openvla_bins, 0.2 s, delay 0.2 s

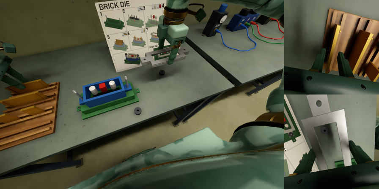R 99 -169 403, 0 53 85, 35 79 -50, 80. L -520 -50 412, 0 53 85, 35 79 -50, 30. Base. Camera 398, 0 -53 -85

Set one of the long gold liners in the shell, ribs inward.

128 128 128 128 128 128 162 129 128 129 128 128 128 0 128 128 128
